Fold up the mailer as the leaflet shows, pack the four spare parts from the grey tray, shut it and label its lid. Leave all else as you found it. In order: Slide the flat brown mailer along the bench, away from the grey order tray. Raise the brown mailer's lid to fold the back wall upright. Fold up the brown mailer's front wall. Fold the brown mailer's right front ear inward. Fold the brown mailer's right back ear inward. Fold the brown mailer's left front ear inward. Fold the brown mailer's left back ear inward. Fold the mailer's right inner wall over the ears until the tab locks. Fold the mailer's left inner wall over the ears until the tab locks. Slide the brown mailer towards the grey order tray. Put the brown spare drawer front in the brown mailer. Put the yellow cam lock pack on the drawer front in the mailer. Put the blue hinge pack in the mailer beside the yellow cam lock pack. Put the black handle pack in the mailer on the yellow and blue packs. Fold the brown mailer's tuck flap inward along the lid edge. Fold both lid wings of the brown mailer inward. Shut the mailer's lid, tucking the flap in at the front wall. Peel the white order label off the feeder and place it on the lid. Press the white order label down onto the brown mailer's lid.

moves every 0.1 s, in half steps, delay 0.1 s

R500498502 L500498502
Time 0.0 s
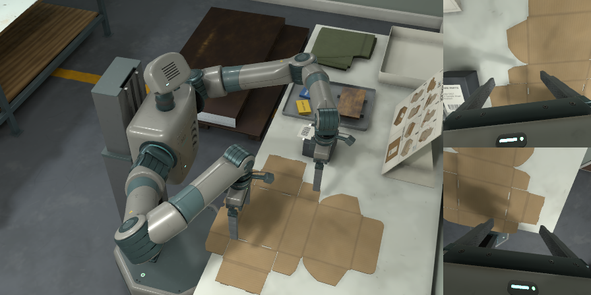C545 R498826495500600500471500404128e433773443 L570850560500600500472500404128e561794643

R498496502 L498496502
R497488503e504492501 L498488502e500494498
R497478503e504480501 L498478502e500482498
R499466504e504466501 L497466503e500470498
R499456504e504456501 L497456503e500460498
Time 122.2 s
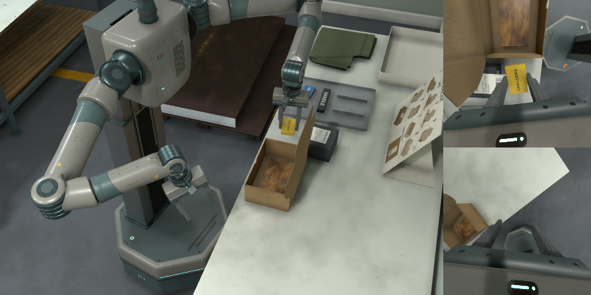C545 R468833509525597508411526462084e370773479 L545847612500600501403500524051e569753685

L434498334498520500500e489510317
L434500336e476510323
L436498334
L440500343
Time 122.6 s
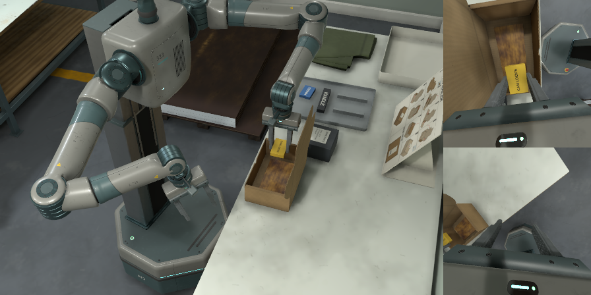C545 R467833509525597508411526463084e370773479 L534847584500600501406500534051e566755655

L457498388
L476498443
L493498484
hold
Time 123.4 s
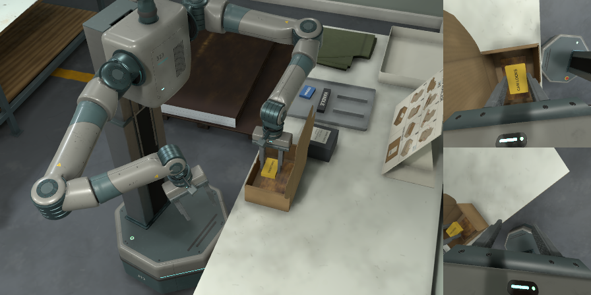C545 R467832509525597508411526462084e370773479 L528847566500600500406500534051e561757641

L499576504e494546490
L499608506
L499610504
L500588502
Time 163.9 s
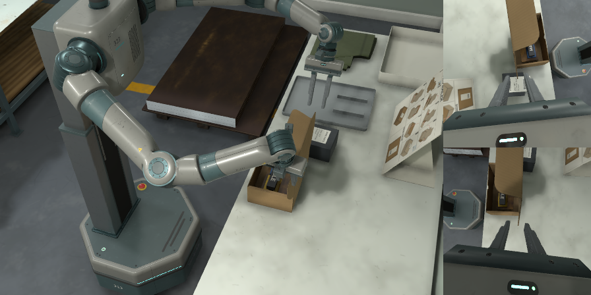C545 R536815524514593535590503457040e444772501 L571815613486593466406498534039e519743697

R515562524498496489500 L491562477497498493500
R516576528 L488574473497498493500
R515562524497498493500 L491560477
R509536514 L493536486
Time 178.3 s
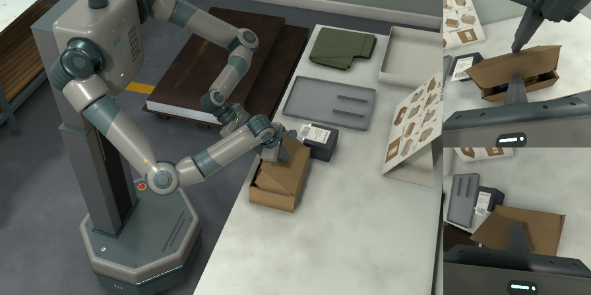C545 R542839570538587532476543413000e438803521 L522844581566567466454500411000e505793684

R480522506 L489530506e493512503
R480524506 L487530505
R482522506 L487524505
R485518505 L491514502
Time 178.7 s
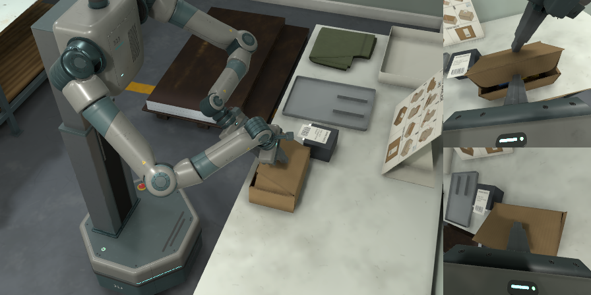C545 R540842571539586532476543413000e436806521 L521849582566567466454500411000e503795684

R487516505 L485498505
R487518505 L467480511
R485524505 L456472515
R484530507 L465476511
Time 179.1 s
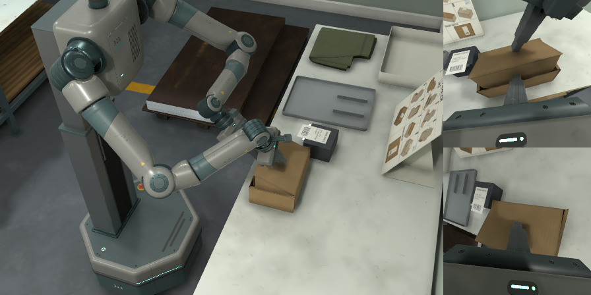C545 R538845571538586532476543413000e435807521 L517849583566567466454500411000e503796684

R485534505
R489538506
R491534504 L501480513510506492500e515478499
R493526503 L511446535528518475500e533446499
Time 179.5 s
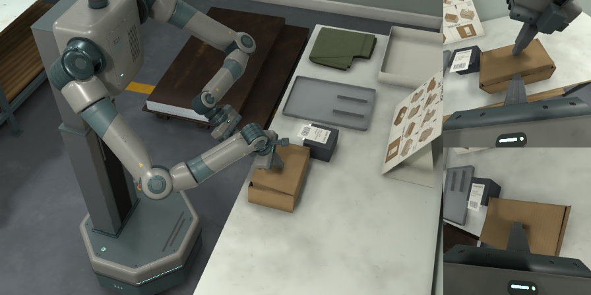C545 R537850572538587532476543413000e432810521 L514847584566567466454501411000e503796684

R495514503 L526426567546530461500e546420516
R495508503 L540438605558536451500e547412547
R495492503 L553462632563538446500e538414578
R495464503 L557484648563538446500e525422598
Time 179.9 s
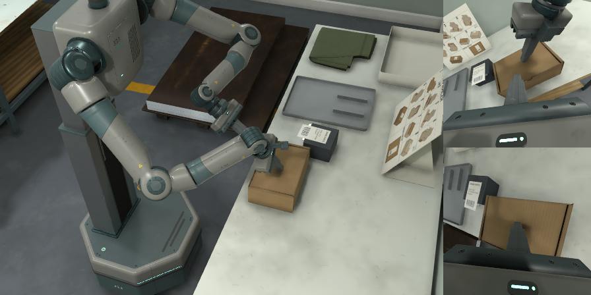C545 R537852572538586533476543413000e432810522 L519837596575559470444533424000e510783690

R496438489499500506500 L558500652563538446500e514430605
R502422455498498516500 L557516652563538446500e499448615
R504430419498496526500 L557536642563538446500e474488627
R506446389499494533500 L563562624563538446500e448528634
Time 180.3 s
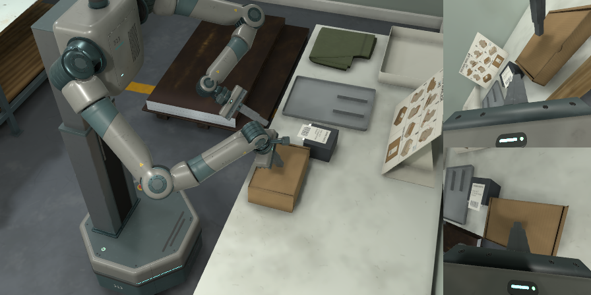C545 R536843568534589532474541413000e437803518 L529837621585543470448573456000e511774710

R503464392500494529500 L579576587564538444500e441550608
R501478429500496518500 L600578537564538444500e465542546
R497490467 L597564497555534453500e486532499
R496496489499500504500 L567538482535522471500
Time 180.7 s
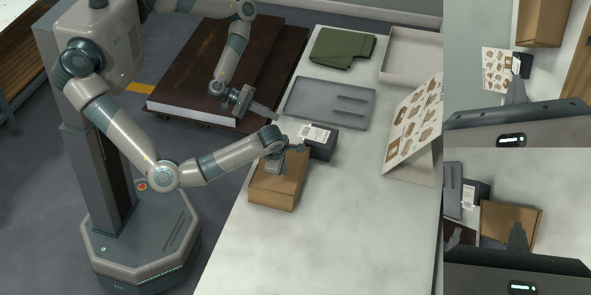C545 R537838553519592533471538412000e442794515 L544850634589527463470595497000e504781722

hold
hold
hold
L498498498500500500500
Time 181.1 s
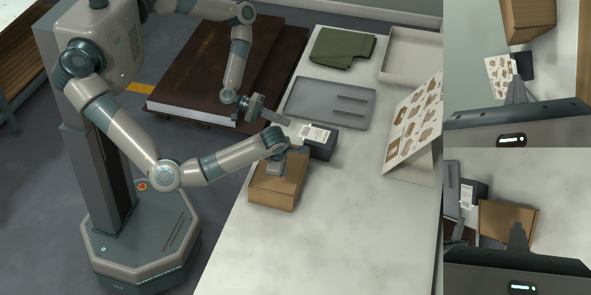C545 R537838552518593533470537412000e443794515 L550853632589523460479597509000e504782721

L498498498500500500530
hold
hold
R498498500
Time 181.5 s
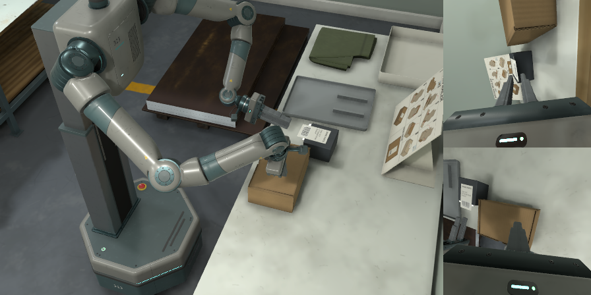C545 R537838552518593533470537412000e443794515 L550853631589523460479597509030e504782721

L500498498
L529502482
L561506464
L575506457e519498451
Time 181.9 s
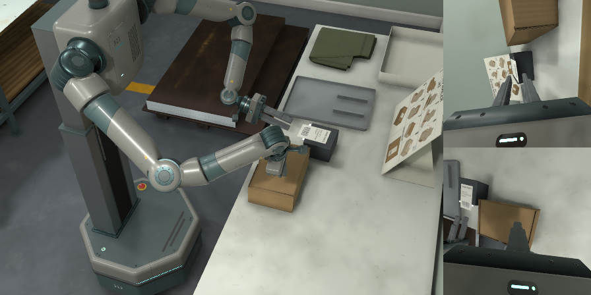C545 R537838552518593533470537412000e443794515 L555854629589522460479597509030e505782718

L567506464e516498454
L544504479
L519500490
hold
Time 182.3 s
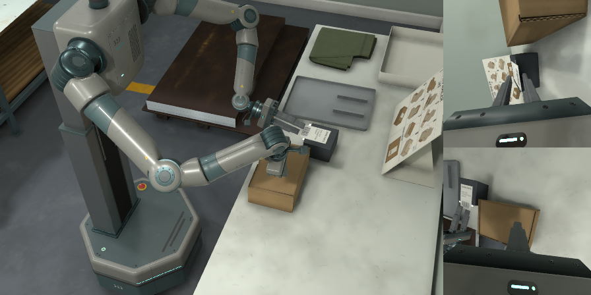C545 R537838552518593533470537412000e443793515 L564855624589523460479597509030e507781713

hold
hold
hold
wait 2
L498498500
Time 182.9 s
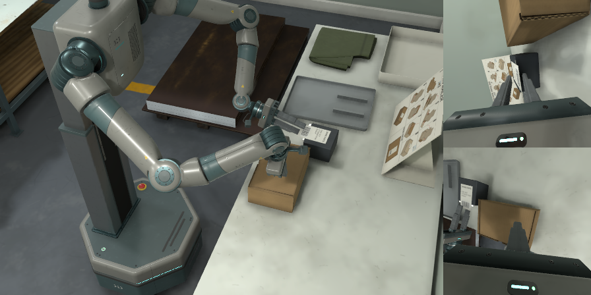C545 R537838552518593533470537412000e443794515 L564855624589523460479597509030e507781713

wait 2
L497498497500500500470
hold
L498498500
hold
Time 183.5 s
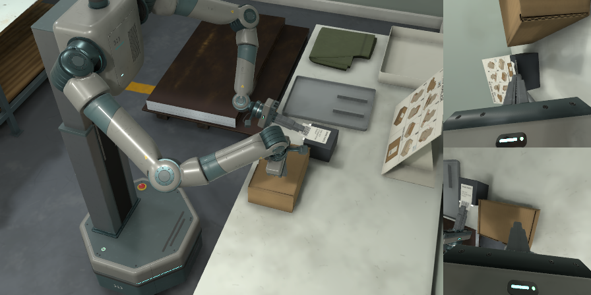C545 R537838552518593533470537412000e443793515 L564855624589522460479597509000e507781713

L487482503
L461444510500498500500e505474524
L436412500500496500500e507466522
L425402467e514474491
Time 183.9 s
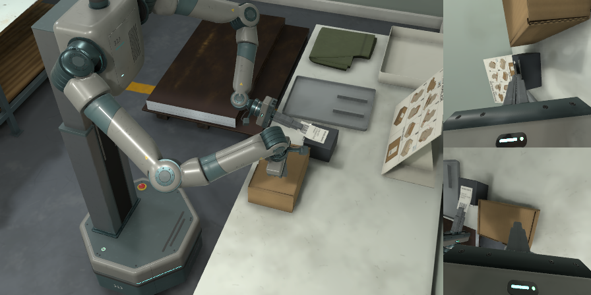C545 R537838552518593533470537412000e443794515 L559848625589523461479597509000e507778716

L427420424500494500500e518496445
L428450390e516524401
L428476371500494500500e510542373
L425492367e500552361
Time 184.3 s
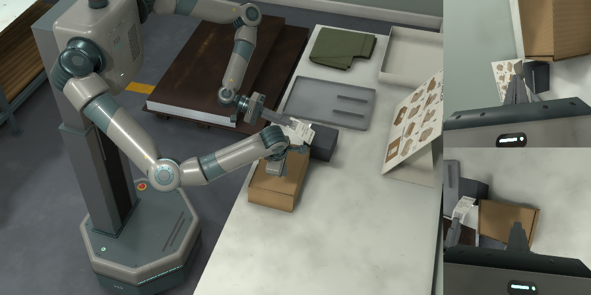C545 R537838552518593533470537412000e443793515 L547838610590523464478597509000e510780704

L421496366498494498500e491556355
L421498368e481554353
L421500368500494500500e471550352
L423500368e463546354
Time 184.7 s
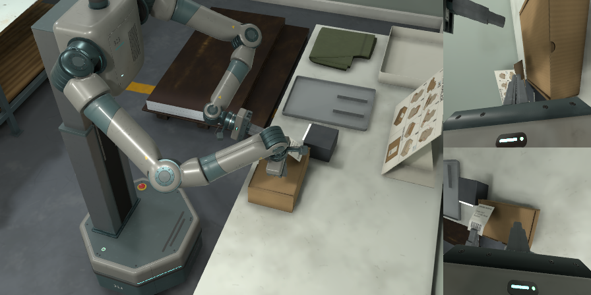C545 R537838552518593533470537412000e443794515 L534838587591522466479597508000e507789679

L433500387500496500500e462536377
L456500429
L478498469
hold
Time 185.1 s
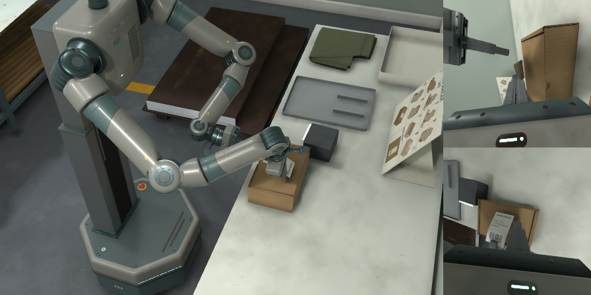C545 R537838551518593533470537412000e443793515 L525838573592522468479597507000e502794664

hold
hold
hold
hold
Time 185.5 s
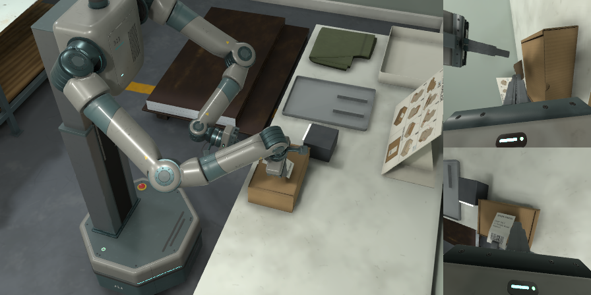C545 R537838552518593533470537412000e443793515 L525838573592522468479597507000e502794663

R515514534 L504520499
R534530567 L509540498500502500500
R547544594 L504550499
R550544597 L495546503
